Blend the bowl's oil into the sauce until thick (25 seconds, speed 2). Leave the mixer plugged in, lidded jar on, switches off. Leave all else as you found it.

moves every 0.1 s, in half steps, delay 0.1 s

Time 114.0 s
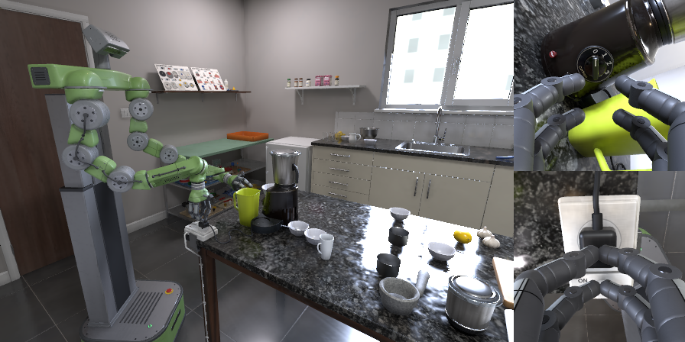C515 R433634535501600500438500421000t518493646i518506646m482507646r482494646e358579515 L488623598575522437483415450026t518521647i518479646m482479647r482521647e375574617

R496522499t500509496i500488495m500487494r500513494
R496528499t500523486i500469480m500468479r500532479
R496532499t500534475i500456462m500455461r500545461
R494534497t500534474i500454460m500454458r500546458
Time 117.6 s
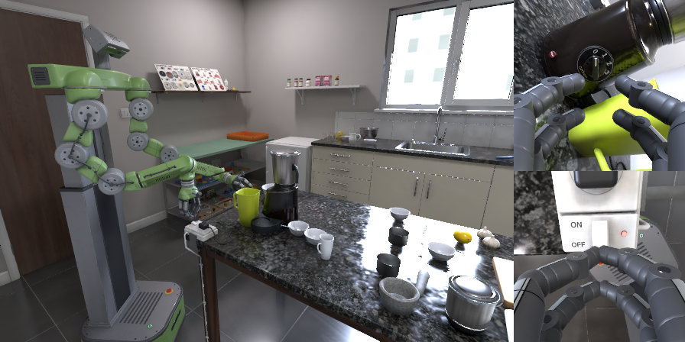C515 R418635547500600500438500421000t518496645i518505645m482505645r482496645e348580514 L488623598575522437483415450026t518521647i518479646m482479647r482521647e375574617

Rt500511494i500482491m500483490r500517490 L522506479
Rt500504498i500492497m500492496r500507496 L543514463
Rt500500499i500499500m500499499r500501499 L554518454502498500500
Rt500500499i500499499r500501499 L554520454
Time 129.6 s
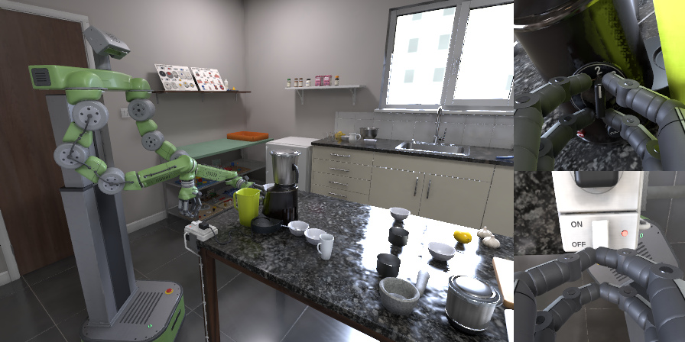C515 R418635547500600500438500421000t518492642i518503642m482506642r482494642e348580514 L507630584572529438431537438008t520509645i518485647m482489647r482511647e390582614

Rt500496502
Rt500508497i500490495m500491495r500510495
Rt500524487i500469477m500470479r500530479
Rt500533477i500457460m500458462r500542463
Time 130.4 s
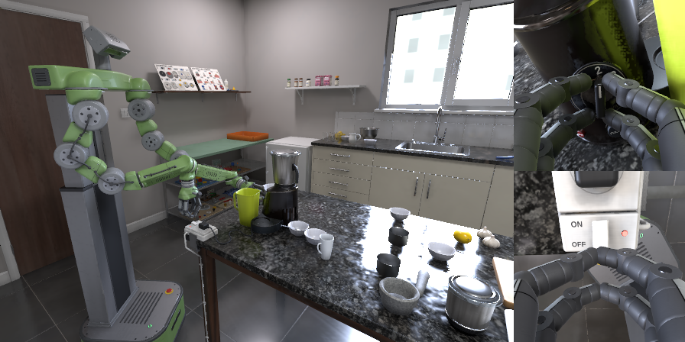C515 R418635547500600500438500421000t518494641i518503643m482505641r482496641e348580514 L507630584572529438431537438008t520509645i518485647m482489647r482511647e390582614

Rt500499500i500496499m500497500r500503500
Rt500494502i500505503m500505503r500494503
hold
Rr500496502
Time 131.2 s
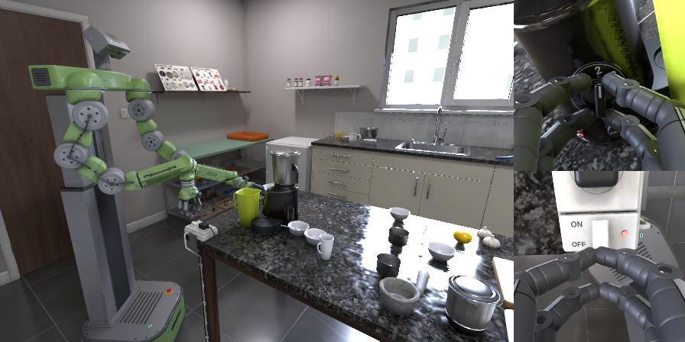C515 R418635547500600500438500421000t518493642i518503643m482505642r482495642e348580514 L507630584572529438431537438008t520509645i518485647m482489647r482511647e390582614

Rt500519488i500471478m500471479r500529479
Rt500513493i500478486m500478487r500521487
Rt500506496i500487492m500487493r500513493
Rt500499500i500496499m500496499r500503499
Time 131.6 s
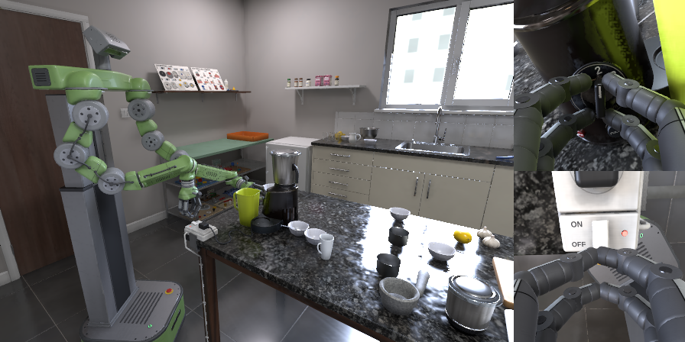C515 R418635547500600500438500421000t518493642i518503643m482505642r482495642e348580514 L507630584572529438431537438008t520509645i518485647m482489647r482511647e390582614

Rt500494502i500505503m500505503r500495503
Rt500495502
Rt500498501i500502501m500502501r500499501
Rt500515492i500479486m500479486r500522486
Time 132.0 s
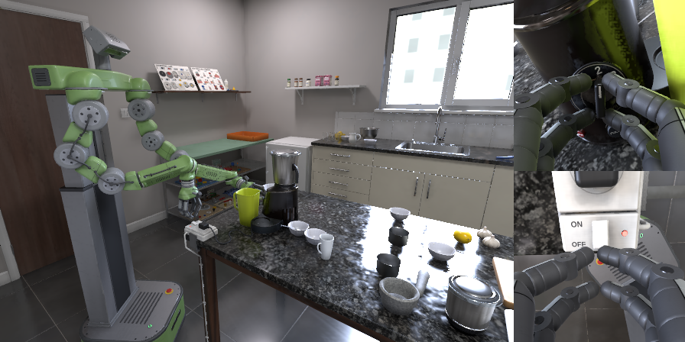C515 R418635547500600500438500421003t518488643i518507645m482509645r482491644e348580514 L507630584572529438431537438008t520509645i518485647m482489647r482511647e390582614

Rt500529482i500462468m500461469r500539469
Rt500530479i500461464m500460465r500539465
Rt500523485i500469475m500468475r500532475
Rt500516490i500476483m500476483r500524483
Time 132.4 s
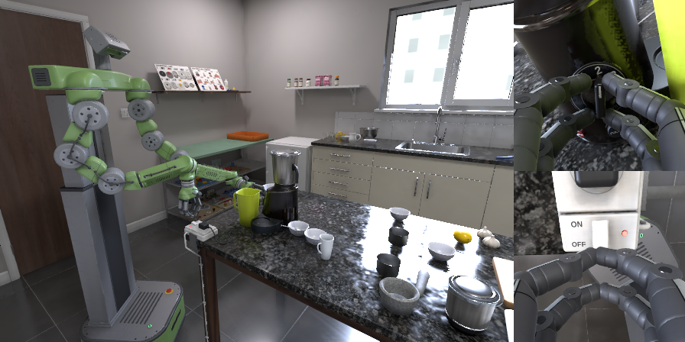C515 R418635547500600500438500421000t518493641i518502642m482505641r482496641e348580514 L507630584572529438431537438008t520509645i518485647m482489647r482511647e390582614

Rt500509495i500484491m500484491r500516491
Rt500503498i500493496m500493496r500507496
Rt500496502i500502502m500501502r500498502
Rt500494502i500506503m500505503r500495503
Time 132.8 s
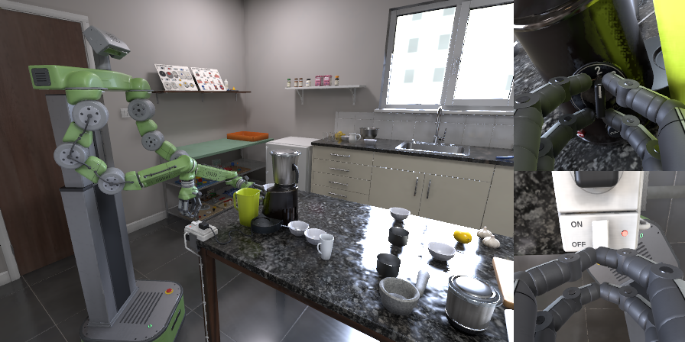C515 R418635547500600500438500421000t518492641i518503642m482506642r482495642e348580514 L507630584572529438431537438008t520509645i518485647m482489647r482511647e390582614

Ri500505503
Rt500508497i500490495m500490495r500510495
Rt500524488i500469478m500469479r500530479
Rt500534478i500457461m500457462r500542463
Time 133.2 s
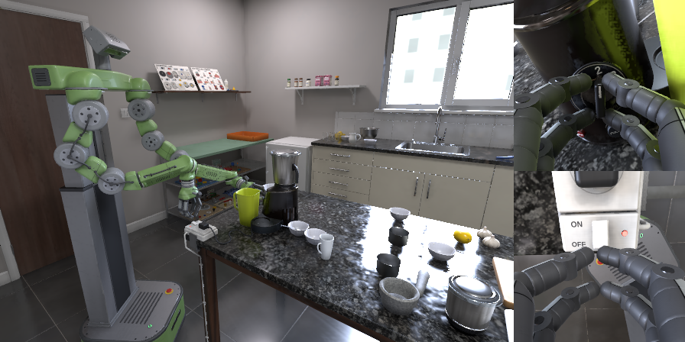C515 R418635547500600500438500421000t518491642i518503643m482506643r482494642e348580514 L507630584572529438431537438008t520509645i518485647m482489647r482511647e390582614

Rt500527482i500464469m500464470r500536470
Rt500520487i500471478m500472479r500528480
Rt500513492i500478486m500480487r500520488
Rt500506496i500487493m500488493r500512494
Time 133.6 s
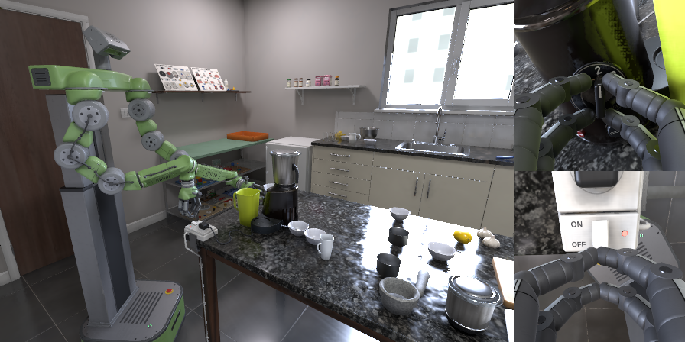C515 R418635547500600500438500421000t518494642i518503643m482505642r482495641e348580514 L507630584572529438431537438008t520509645i518485647m482489647r482511647e390582614

Rt500499500i500496499m500497499r500503500
Rt500494502i500505503m500505503r500494503
hold
Rr500496502
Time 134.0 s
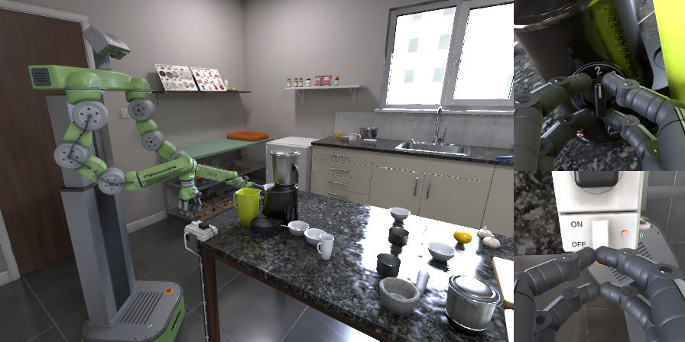C515 R418635547500600500438500421002t518488643i518506645m482509644r482492644e348580514 L507630584572529438431537438008t520509645i518485647m482489647r482511647e390582614

Rt500509497i500488494m500487494r500512495
Rt500524487i500468477m500468478r500532479
Rt500534477i500457460m500457462r500544462
Rt500527482i500464469m500463470r500537470
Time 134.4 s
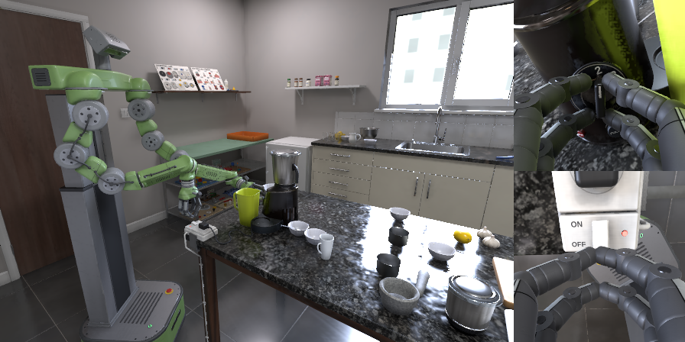C515 R418635547500600500438500421000t518493642i518502643m482505642r482495642e348580514 L507630584572529438431537438008t520509645i518485647m482489647r482511647e390582614

Rt500520487i500471478m500471479r500529479
Rt500513492i500479486m500479487r500521487
Rt500507496i500487493m500487493r500513493
Rt500500499i500496498m500496498r500504498
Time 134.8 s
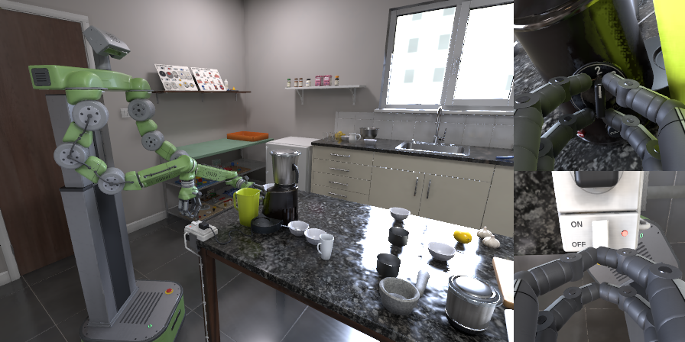C515 R418635547500600500438500421000t518493642i518503643m482505642r482495642e348580514 L507630584572529438431537438008t520509645i518485647m482489647r482511647e390582614

Rt500494502i500505503m500505503r500495503
hold
Rr500496502
Rt500509497i500488494m500488494r500512494
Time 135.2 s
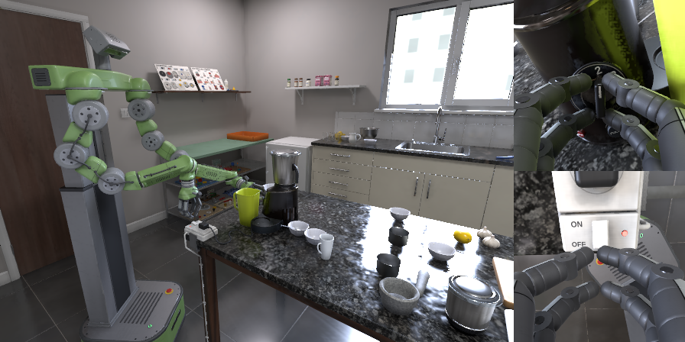C515 R418635547500600500438500421003t518488644i518507645m482509644r482491645e348580514 L507630584572529438431537438008t520509645i518485647m482489647r482511647e390582614

Rt500524487i500468477m500468478r500532478
Rt500534477i500457460m500457462r500543462
Rt500527482i500464469m500463470r500537470
Rt500520487i500471478m500471479r500529479
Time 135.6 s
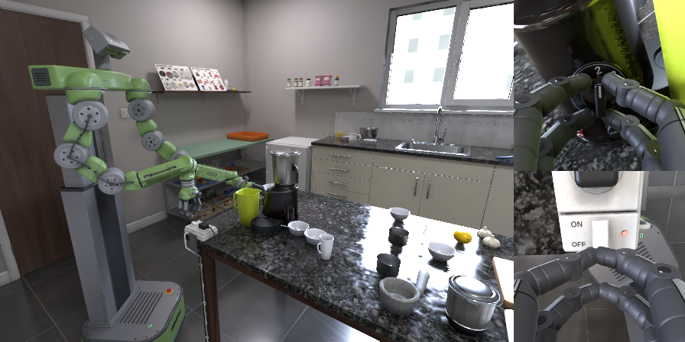C515 R418635547500600500438500421000t518493642i518502643m482504642r482495642e348580514 L507630584572529438431537438008t520509645i518485647m482489647r482511647e390582614

Rt500513492i500479486m500479487r500522487
Rt500507496i500487492m500487493r500513493
Rt500500499i500496498m500497498r500504498
Rt500494502i500506503m500505503r500495503
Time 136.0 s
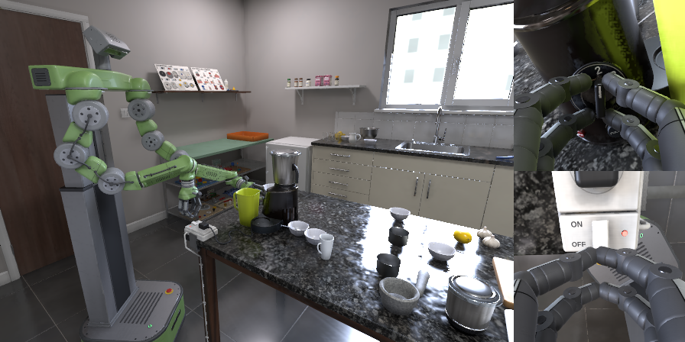C515 R418635547500600500438500421000t518492642i518503643m482505642r482495642e348580514 L507630584572529438431537438008t520509645i518485647m482489647r482511647e390582614

Rr500495502
hold
Rt500509497i500488494m500488494r500512494
Rt500524487i500467477m500468478r500532478
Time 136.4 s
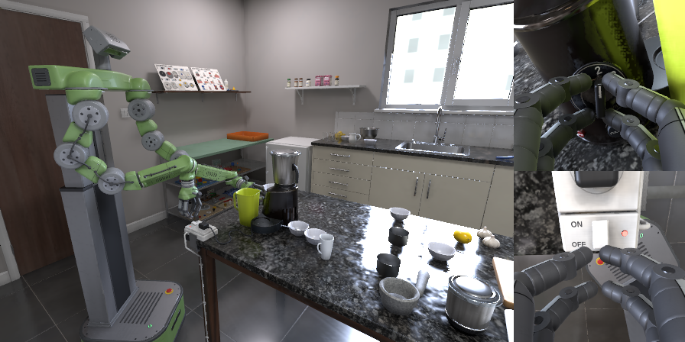C515 R418635547500600500438500421001t518489643i518506645m482508644r482492644e348580514 L507630584572529438431537438008t520509645i518485647m482489647r482511647e390582614

Rt500534477i500456460m500457462r500544462
Rt500527482i500464469m500463470r500537470
Rt500520487i500471478m500471479r500529479
Rt500513492i500478486m500478487r500521487
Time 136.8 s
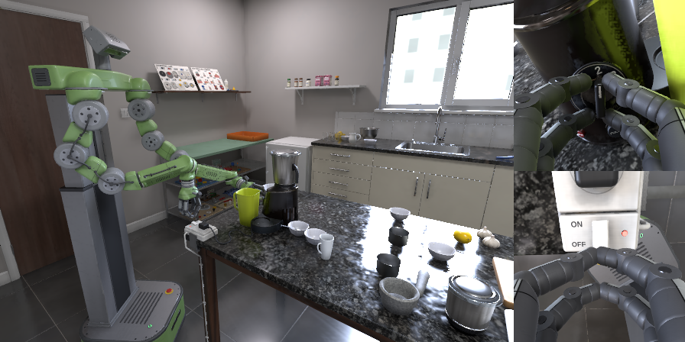C515 R418635547500600500438500421000t518494642i518503643m482505642r482496641e348580514 L507630584572529438431537438008t520509645i518485647m482489647r482511647e390582614

Rt500507496i500487492m500487493r500513493
Rt500500499i500496498m500496498r500503498
Rt500494502i500506503m500505503r500495503
hold
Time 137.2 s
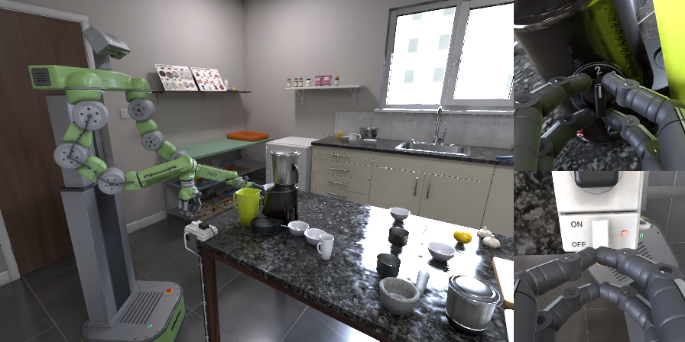C515 R418635547500600500438500421000t518491642i518503643m482506642r482494642e348580514 L507630584572529438431537438008t520509645i518485647m482489647r482511647e390582614

Rm500504502
Rt500509497i500488494m500488494r500512494
Rt500524487i500467477m500468478r500532478
Rt500534477i500457460m500457462r500543462
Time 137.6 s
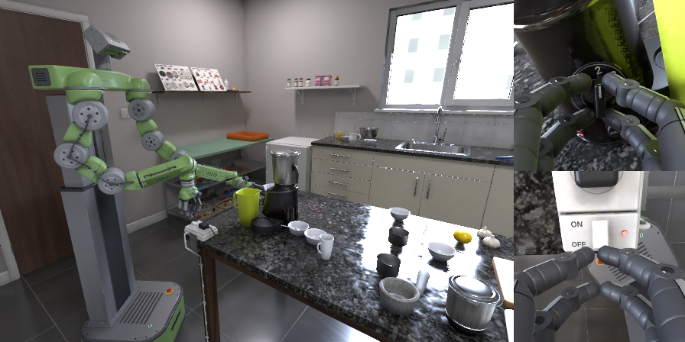C515 R418635547500600500438500421000t518491643i518503643m482506643r482494643e348580514 L507630584572529438431537438008t520509645i518485647m482489647r482511647e390582614

Rt500527482i500464469m500463470r500537470
Rt500520487i500471478m500471479r500529479
Rt500513492i500479486m500478487r500521487
Rt500507496i500487493m500487493r500513493
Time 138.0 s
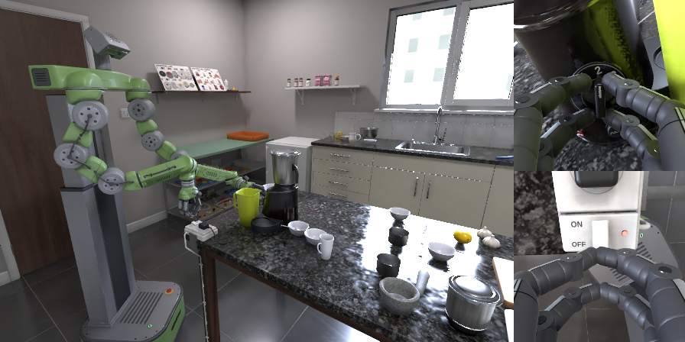C515 R418635547500600500438500421000t518493642i518503643m482505642r482496642e348580514 L507630584572529438431537438008t520509645i518485647m482489647r482511647e390582614

Rt500500499i500497498m500496498r500503498
Rt500494502i500506503m500505503r500495503
Rm500505502
Rt500498501i500502502m500502501r500498501
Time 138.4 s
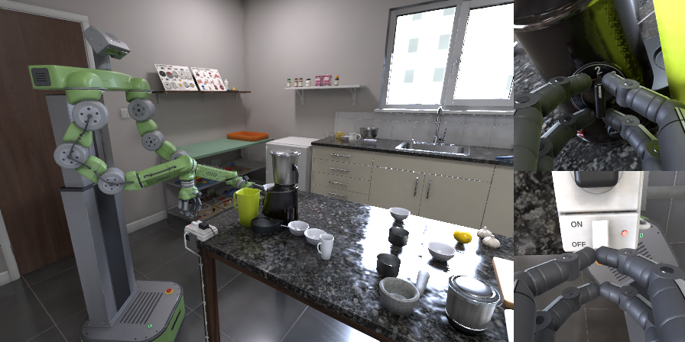C515 R418635547500600500438500421000t518489643i518505644m482507644r482492643e348580514 L507630584572529438431537438008t520509645i518485647m482489647r482511647e390582614

Rt500516492i500478487m500478487r500522487
Rt500530481i500461468m500461469r500539469
Rt500530479i500461463m500460465r500540465
Rt500522485i500468474m500468475r500532475
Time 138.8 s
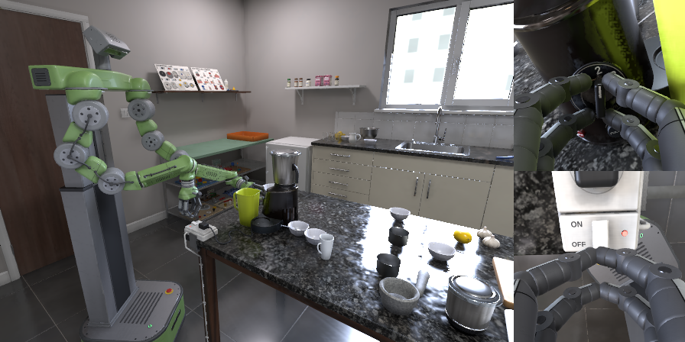C515 R418635547500600500438500421000t518493641i518502642m482505642r482496641e348580514 L507630584572529438431537438008t520509645i518485647m482489647r482511647e390582614

Rt500516490i500476482m500475483r500524483
Rt500509495i500484490m500484491r500516491
Rt500502498i500493496m500492496r500507496
Rt500496501i500502501m500502501r500498501
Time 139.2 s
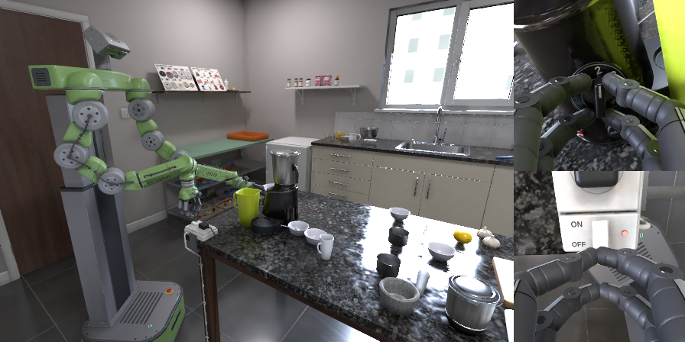C515 R418635547500600500438500421000t518492641i518503643m482505642r482495642e348580514 L507630584572529438431537438008t520509645i518485647m482489647r482511647e390582614

Rt500494503i500505503m500505503r500495503
Ri500505503
Rt500508497i500490495m500490495r500510495
Rt500524487i500469478m500469479r500530479
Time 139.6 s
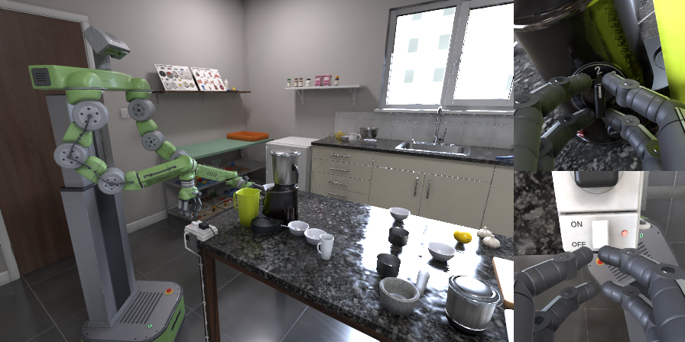C515 R418635547500600500438500421001t518489643i518506645m482508644r482492643e348580514 L507630584572529438431537438008t520509645i518485647m482489647r482511647e390582614

Rt500534477i500457460m500457462r500542462
Rt500527482i500464469m500464470r500536471
Rt500520487i500471478m500472479r500528480
Rt500513492i500478486m500480487r500520488
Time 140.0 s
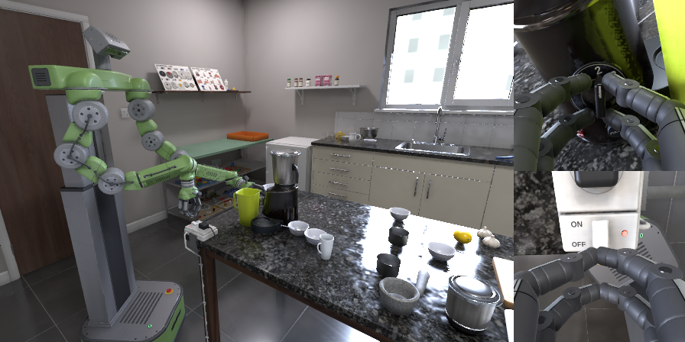C515 R418635547500600500438500421000t518494642i518503642m482504641r482495641e348580514 L507630584572529438431538438008t520509645i518485647m482489647r482511647e390582614

Rt500506496i500487493m500488494r500512494
Rt500500499i500496499m500497499r500503500
Rt500494502i500506503m500505503r500494503
Rr500495503
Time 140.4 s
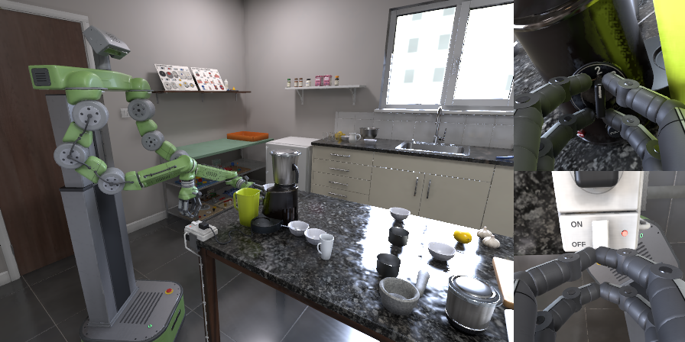C515 R418635547500600500438500421000t518491642i518503643m482506642r482494642e348580514 L507630584572529438431537438008t520509645i518485647m482489647r482511647e390582614

hold
Rt500512495i500484491m500484491r500516491
Rt500527485i500465474m500465475r500535475
Rt500533478i500457461m500458463r500542463
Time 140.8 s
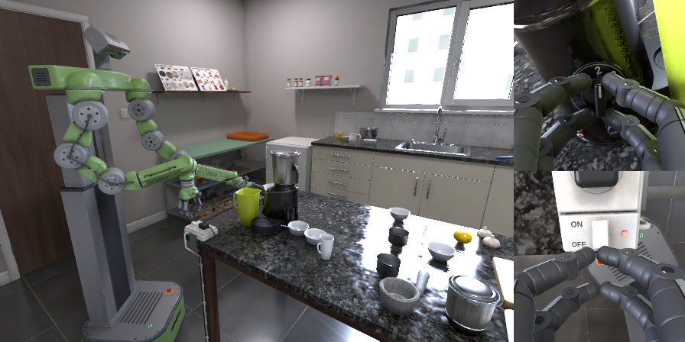C515 R418635547500600500438500421000t518492642i518503643m482506642r482494642e348580514 L507630584572529438431537438008t520509645i518485647m482489647r482511647e390582614

Rt500526482i500464470m500465471r500536471
Rt500519488i500471479m500472480r500528480
Rt500513492i500478486m500480487r500520487
Rt500506496i500487492m500488493r500512493
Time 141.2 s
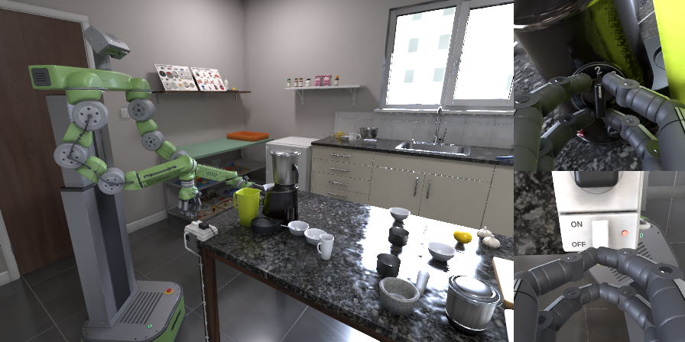C515 R418635547500600500438500421000t518494642i518503643m482505641r482495641e348580514 L507630584572529438431537438008t520509645i518485647m482489647r482511647e390582614

Rt500500499i500496499m500497499r500503499
Rt500494502i500506503m500505503r500495503
hold
hold
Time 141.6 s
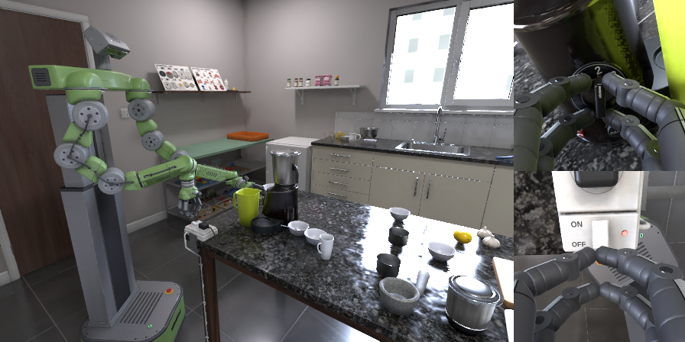C515 R418635547500600500438500421000t518489643i518505644m482508643r482492643e348580514 L507630584572529438431537438008t520509645i518485647m482489647r482511647e390582614

Rt500509497i500488494m500488494r500512494
Rt500524487i500468477m500468478r500532478
Rt500534477i500457460m500457462r500543462
Rt500527482i500464469m500463470r500537470
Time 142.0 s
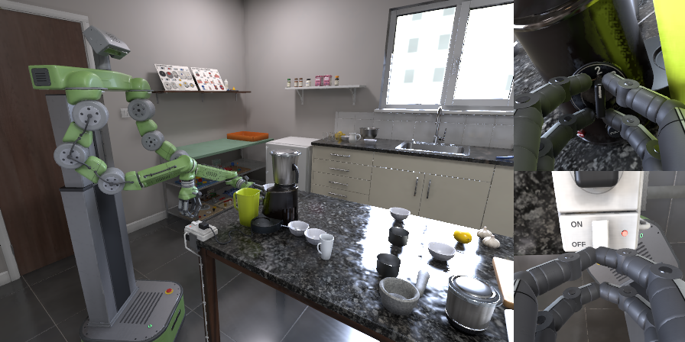C515 R418635547500600500438500421000t518493642i518503642m482505642r482495642e348580514 L507630584572529438431537438008t520509645i518485647m482489647r482511647e390582614

Rt500520488i500471479m500471480r500529480
Rt500513492i500479487m500479487r500521487
Rt500507496i500487493m500487493r500513493
Rt500500499i500497499m500496499r500503499
